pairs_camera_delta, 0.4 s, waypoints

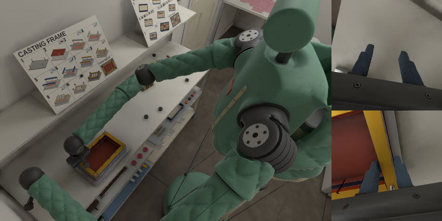R -442 287 1184, -11 62 78, -56 61 -56, 26. L -533 389 1016, -11 62 78, -94 -33 13, 46. Base. Camera 2027, 12 -62 -78

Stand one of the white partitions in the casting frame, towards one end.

R: position x=+10 y=-24 z=-10 rotation rx=+0.3 ry=+0.3 rz=+0.2 grip=+4 | L: position x=+0 y=+0 z=+0 rotation rx=-0.3 ry=+0.1 rz=+0.3 | base forward=+0 left=+1 turn_left=+0.0
